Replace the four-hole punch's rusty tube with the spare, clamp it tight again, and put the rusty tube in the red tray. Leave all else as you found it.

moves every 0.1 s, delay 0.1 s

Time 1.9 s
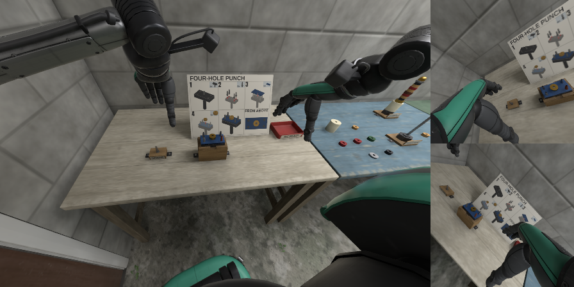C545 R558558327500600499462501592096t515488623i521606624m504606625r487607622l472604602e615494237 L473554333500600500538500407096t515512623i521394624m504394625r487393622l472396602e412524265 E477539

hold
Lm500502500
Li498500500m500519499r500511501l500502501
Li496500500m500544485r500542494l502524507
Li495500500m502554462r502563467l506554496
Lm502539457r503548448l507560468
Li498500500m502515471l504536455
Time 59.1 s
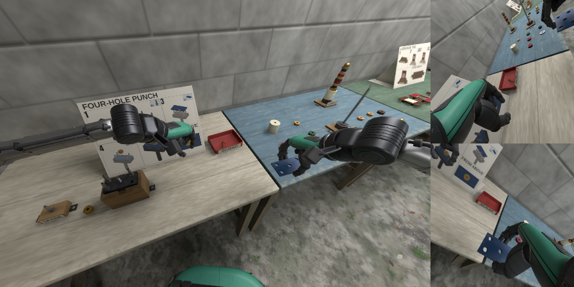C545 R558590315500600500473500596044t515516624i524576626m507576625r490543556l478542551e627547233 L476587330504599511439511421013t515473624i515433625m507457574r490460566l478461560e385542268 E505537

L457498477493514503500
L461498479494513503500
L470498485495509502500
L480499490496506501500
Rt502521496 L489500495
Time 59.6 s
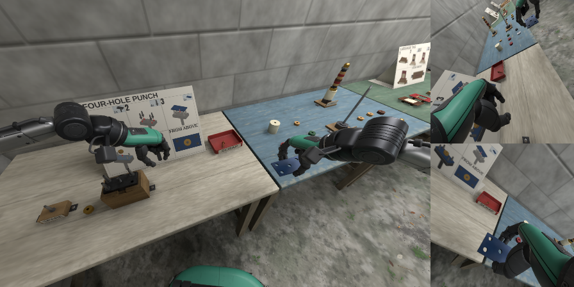C545 R558590315500600500473500596044t515516624i524576626m507576625r490543556l478542551e628547233 L457586319500600501424501435013t515473624i515433625m507457574r490460566l478461560e375535247 E505537

hold
hold
hold
B500503504
B498512517
B496523535
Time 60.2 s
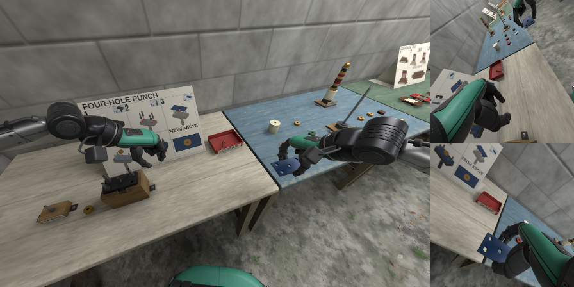C545 R558590315499600500473499596044t515516624i524576626m507576625r490543556l478542551e627547233 L455587318500600500423500437013t515473624i515433625m507457574r490460566l478461560e374535245 E505537

B493533550
B492540559
B492542562
B492538558
B494531548
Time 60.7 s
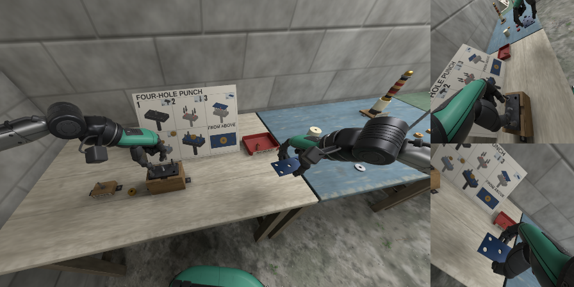C545 R558589315500600500473500596044t515516624i524576626m507576625r490543556l478542551e628547233 L455587318500600500423500437013t515473624i515433625m507457574r490460566l478461560e376535245 E505537

B496521532
hold
hold
hold
hold
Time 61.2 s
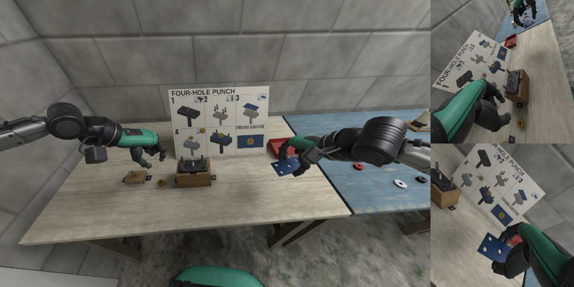C545 R558589315500600500473500596044t515516624i524576626m507576625r490543556l478542551e628547233 L455587318501600500423500437013t515473624i515433625m507457574r490460566l478461560e375535245 E505537

hold
hold
hold
hold
hold
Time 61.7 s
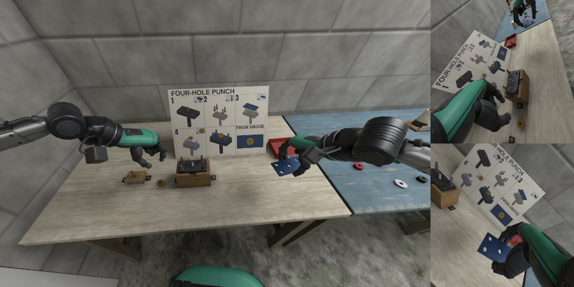C545 R558589315500600500473500596044t515516624i524576626m507576625r490543556l478542551e628547233 L455587318500600500423500437013t515473624i515433625m507457574r490460566l478461560e375535245 E505537

hold
L498500500
L492502502
L483505504
L470509508
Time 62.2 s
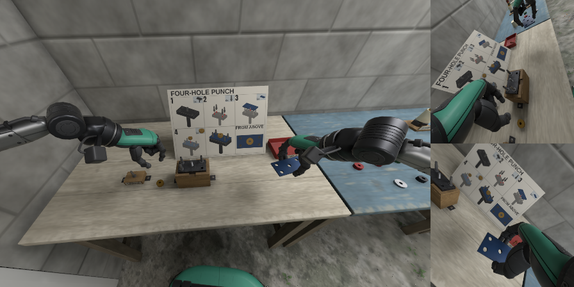C545 R558590315500600500473500596044t515516624i524576626m507576625r490543556l478542551e627547233 L454587318500600500423500437013t515473624i515433625m507457574r490460566l478461560e375534244 E505537

L458513511
L451515513
L450516514500501500500
L455518512
L464520510
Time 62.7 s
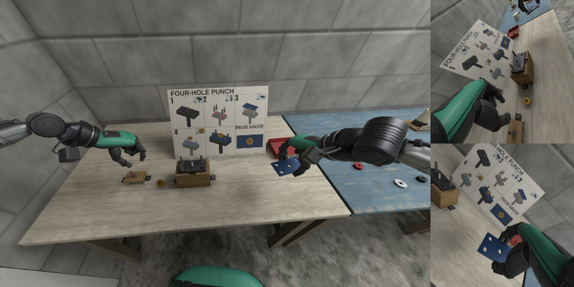C545 R558590315500600500473500596044t515516624i524576626m507576625r490543556l478542551e628547233 L432594325500600500422500437013t515473624i515433625m507457574r490460566l478461560e374533238 E505537

L476521507
L487522503
L494521501
L498518500
L500511500
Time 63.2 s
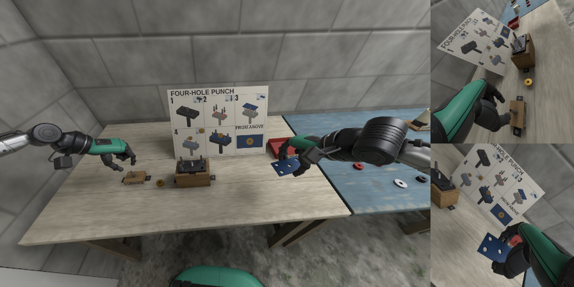C545 R558590315500600500473500596044t515516624i524576626m507576625r490543556l478542551e627547233 L421605328500600500422500437013t515473624i515433625m507457574r490460566l478461560e374534239 E505537

hold
hold
L500499499
L500500499
L499505500
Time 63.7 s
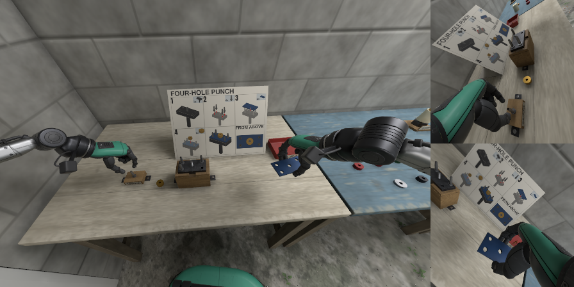C545 R558590315500600500473500596044t515516624i524576626m507576625r490543556l478542551e627547233 L420608328500600500422500437013t515473624i515433625m507457574r490460566l478461560e374534239 E505537

L499510500
L500513500
Rt503521496i499489498m499490498 L500513500
L500512499
L499510499
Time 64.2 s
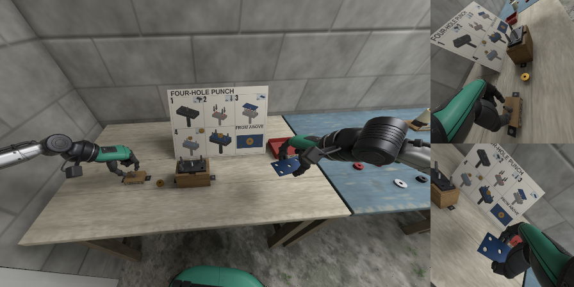C545 R558590315500600500473500596044t516516624i524576626m506576626r490543556l478542551e627547233 L420614328500600500422500437013t515473624i515433625m507457574r490460566l478461560e374536241 E505537

L500506499
L500502500
hold
Rt500522496 Lt500498500i500503500
L500499500t500496500i500505500
Li500505500
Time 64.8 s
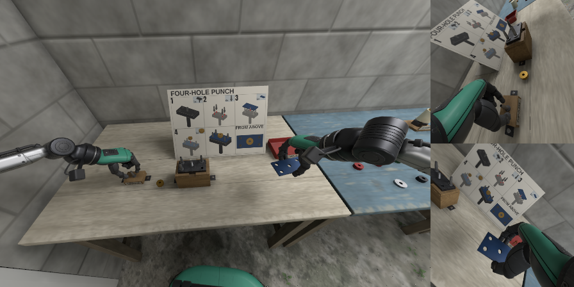C545 R558590315500600500473500596044t516516625i524576625m506576626r490543556l478542551e627547233 L420616328500600500422500437011t515472624i515435626m507457574r490460566l478461560e374536241 E505537

Lt500496500i500505500
Lt500497500i501505500
Lt500497500i501506500
Lt500497500i501506500
Lt499497500i500506500
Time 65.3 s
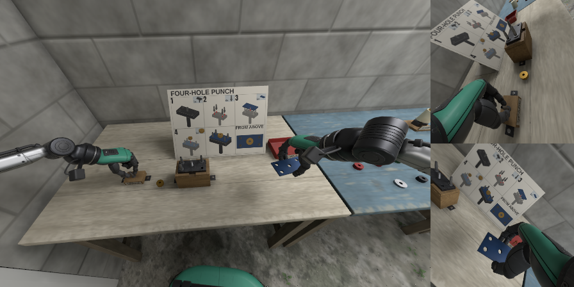C545 R558590315500600500473500596044t516516625i524576625m506576626r490543556l478542551e627547233 L420616328500600500422500437002t515467624i516443626m507457574r490460566l478461560e374536241 E505537

Lt500496500i500501499
Lt500497499i500505498l501500499
Lt501493497i502509496m500500498r500500498l501500498
Lt501490496i502513495m500500497r500500497l501500497
L500499500m500500497r500500497
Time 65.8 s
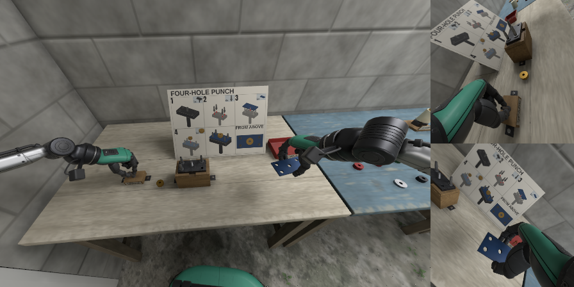C545 R558590315500600500473500596044t516516625i524576625m506576626r490543556l478542551e627547233 L420616328500600500422500437000t515465624i516446625m507457573r490460565l479461559e374536241 E505537

L500495500i502511496m500500497r500500497l501500497
L500490500m500500497r500500497
L500484499500502500500m500500497r500500497l501500498
L500479499500504500500m500500497r500500497l500500498
L500470500500506500500
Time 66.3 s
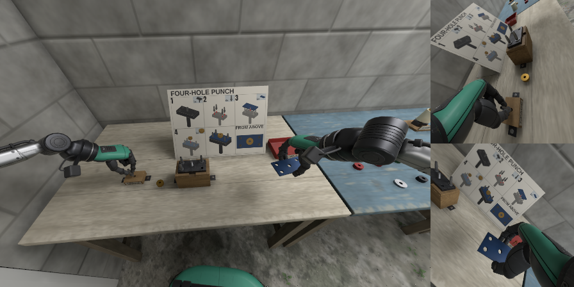C545 R558590315500600500473500596044t516516625i524576625m506576626r490543556l478542551e627547233 L420611328500600500421500439000t515465623i517446625m507457568r490460560l479461555e374535240 E505537

L501462500500509500500t502491497m500500497r500499498l500499498
L503458500500511500500
L508458499500512500500
L518463499499514500500m500499498r499499499l500499499
Rt500521496m500490497 L529471499499516500500
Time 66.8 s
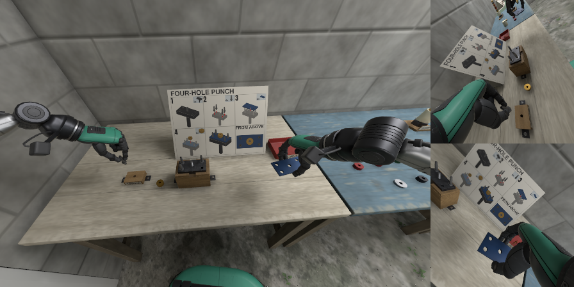C545 R558590315500600500473500596044t516516625i524576625m506576626r490543556l478542551e627547233 L423591328500600501411500454000t515465623i517446625m507456564r490459558l479460552e374533239 E505537

L540483499500516500500
L548492499500516500500r500499499l500499499
L552497498499516500500e510506534
L553499498499516500500e513505536
L553499498500516500500e515505536
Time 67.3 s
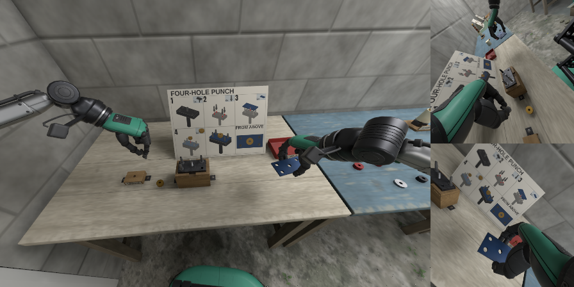C545 R558590315500600500473500596044t515516624i524576625m506576626r490543556l478542551e627547233 L446584327499600500402499483000t515465623i517446625m507455563r490458556l478458551e377536253 E505537

L553500498500516499500
L553500498500516499500
L553500498501516500500
L552500497501515500500
L549501498500514499500e531504534
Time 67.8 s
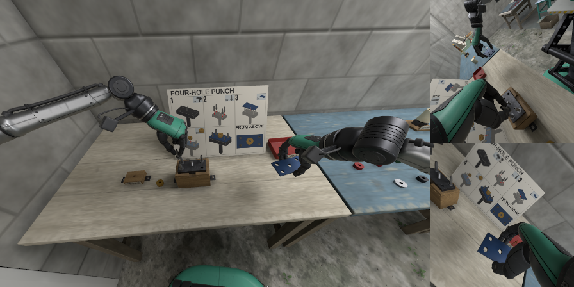C545 R558589315500600500473500596044t515516624i524576625m506576626r490543556l478542551e627547233 L474584325499600500401499513000t515465623i517446625m507455563r490458556l478458551e388540273 E505537

L539506498500512499500
L526512499500508500500
L513518499500504500500
L504520499
L499518499
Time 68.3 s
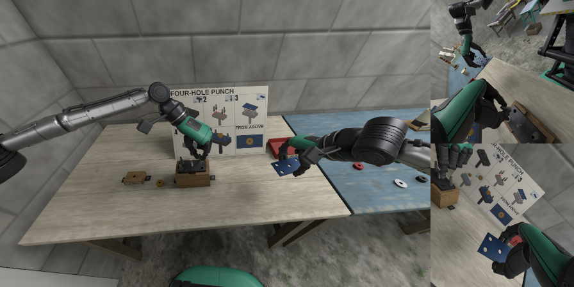C545 R558590315500600500473500596044t515516624i524576625m506576626r490543556l478542551e627547233 L490591325499600499404500528000t515465623i517446625m507455563r490458556l478458551e400543285 E505537

L499513500
L500506500
Rt502521496
L500499500501500500500
hold
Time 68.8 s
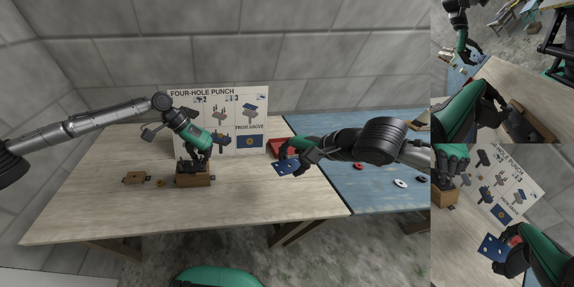C545 R558590315500600500473500596044t515516624i524576625m506576626r490543556l478542551e627547233 L490595325500600500404500528000t515465623i517446625m507455563r490458556l478458551e400546285 E505537

hold
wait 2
L501501499
L502503498
L501505498
L500505499
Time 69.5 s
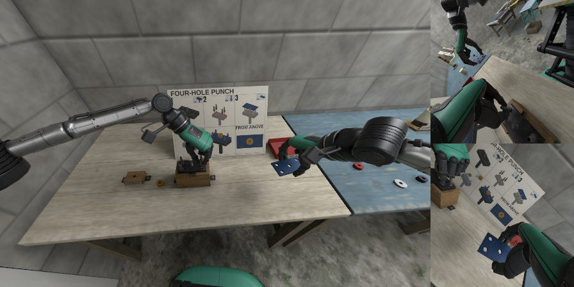C545 R558590315500600500473500596044t515516624i524576625m506576626r490543556l478542551e627547233 L490596324500600500404500528000t515465623i517446625m507455563r490458556l478458551e400546285 E505537

L500503500
hold
hold
L500501500
L500503500
L500504499
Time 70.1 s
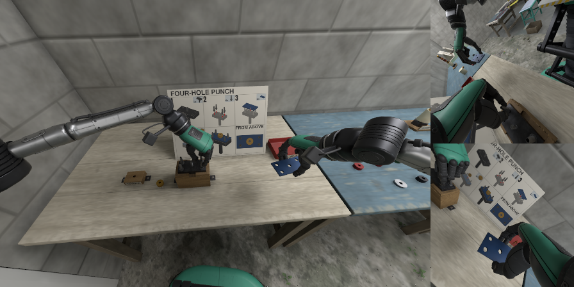C545 R558590315500600500473500596044t515516624i524576625m506576626r490543556l478542551e627547233 L490598324500600500404500528000t515465623i517446625m507455563r490458556l478458551e401547285 E505537

L500503499t502493498i501508497r500499500
Lt500498499i500503499
Lt500501500i500499500r500501500
Lt500501500i500499500r500501500
L499501500t500502500i500498500
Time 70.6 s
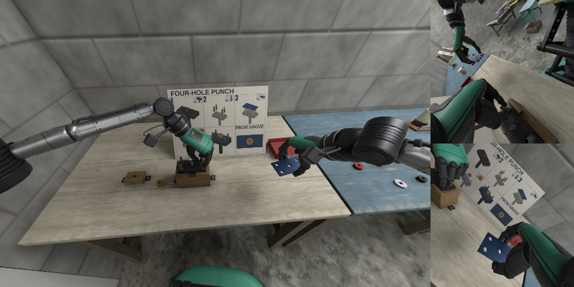C545 R558590315500600500473500596044t515516624i524576625m506576626r490543556l478542551e627547233 L490599324500600501404500528001t515466623i516445625m507455563r490458556l478458551e401547285 E505537

Lt500502500i500498500
L500500500t500503500i500496500
Lt500501500i500497500
Li499495500m500499503r500500503l500502504
Lt500500501i499496500m500501504r500501504l500501503
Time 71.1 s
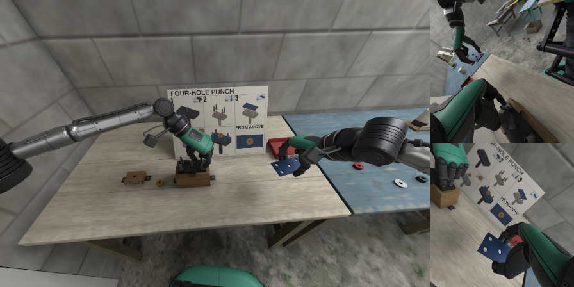C545 R558590315500600500473500596044t515516624i524576625m506576626r490543556l478542551e627547233 L490599324500600500404500528006t515469623i517441625m507455563r490458556l478458551e401547285 E505537

L500498500t500502501i499495500m500501508r500501507l501502505
L500492500t500504501i499495500m500500505l500500503
L499484499t500502500i499497500m500499504r500500504l500500503
L497478499500499500500t500507500i500493500m499500502l500500502e496488499
Rt503521496 L491476499500497500500t500510500i500490500m499500502r500500502
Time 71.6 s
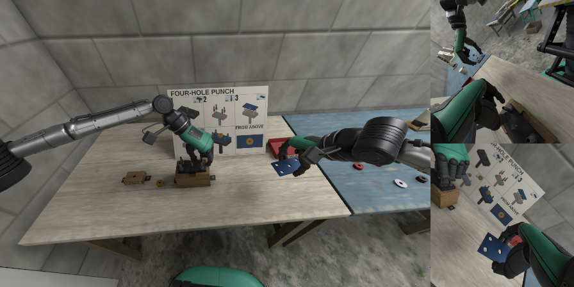C545 R558590315500600500473500596044t515516624i524576625m506576626r490543556l478542551e627547233 L490596324500600500404500528012t515472625i515434625m507456571r490460564l478460557e400546284 E505537

L474483498500491500500m500500502l501500501
L457493496500485500500l501500501
L447498496500482500500m500501501
L445499495499481500500m500501501l500501501
L446500495499481500500
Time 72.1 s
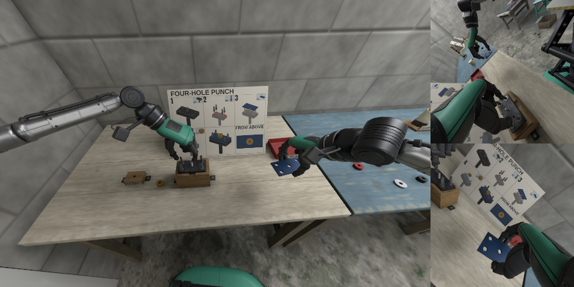C545 R558590315500600500473500596044t516516625i524576625m506576626r490543556l478542551e627547233 L474589323500600501400499509027t515482624i515424625m506456574r490460566l479460559e388541272 E505537

R499499500 L448502496500481500500
R493499501500501500500 L456509497500483500500
R484499503t500522496 L466518497500485500500
R473500506500502499500 L480530499500487500500
R464500508500504500500 L491538500500490500500
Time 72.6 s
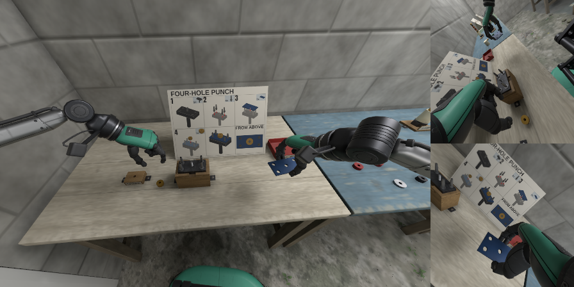C544 R555590316499600500474499597044t516516625i524576625m506576626r490543556l478542551e626550236 L449593322500600500403500476027t515482624i515424625m506457574r490460566l479461560e376537251 E505537

R458500509500504500500 L497541500500492501500
R457500509500504500500 L499539500500493501500
R457499508500504499500 L500532500500494500500
R457499508500504500500 L500523499500496500500
R457499508500504500500 L500512499501498500500
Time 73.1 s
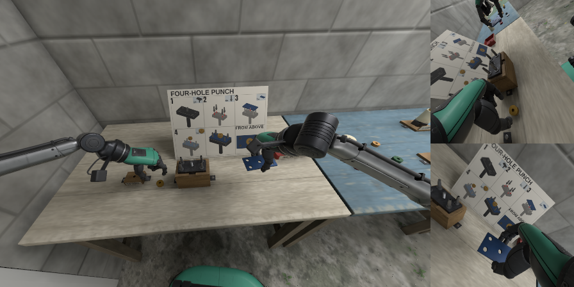C545 R534590320500600500481500598044t515516625i524576625m506576626r490543556l478542551e612564257 L447613321500600500408500461027t515482624i515424625m506457574r490460566l479461560e376540250 E505537

R458500509500504500500e463508533
R458500508501503500500e463504530
R458499508501503500500e461503526
R458499508500504500500e459502523
R460499508500504500500e461501520
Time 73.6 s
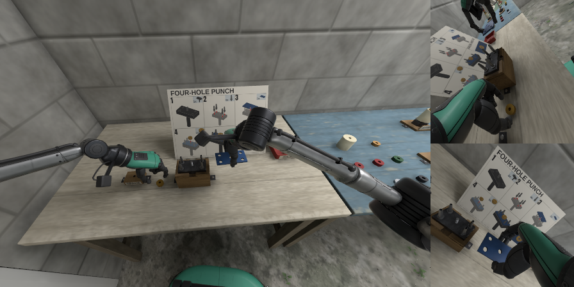C545 R511590325500600500488500599044t515516625i524576625m506576626r490543556l478542551e591569274 L447616321500600500409500460027t515482624i515424625m506457574r490460566l479461560e376541250 E505537

R469500506500503500500e470500514
R479499504
R490499502501501500500 L500499500
hold
hold
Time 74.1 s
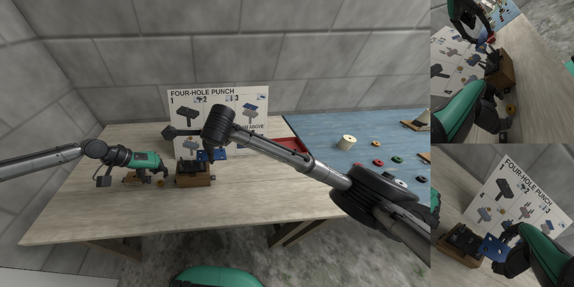C545 R497590328501600500493500600044t515516625i524576625m506576626r490543556l478542551e577569281 L447616321500600500408500460027t515482624i515424625m506457574r490460566l479461560e377541250 E505537

hold
hold
R492499499500500501500 L500502500500502500500
R484500498t501521496 L501504500500505500500
R476501498501499501500 L501507501500508500500
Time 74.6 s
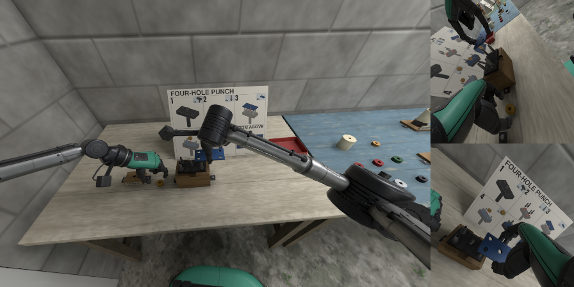C545 R495590328500600500493500600044t515516625i524576625m506576626r490543556l478542551e576569281 L447617321500600500408500462027t515482624i515424625m506457574r490460566l479461560e376541250 E505537

R471500498 L500509501500510500500e504502511
R470500497 L501511500499508499500
R473501497501500501500 L500510501500505500500
R482506498 L500511499
R491510499 L500510499500501500500t500497500i500503500
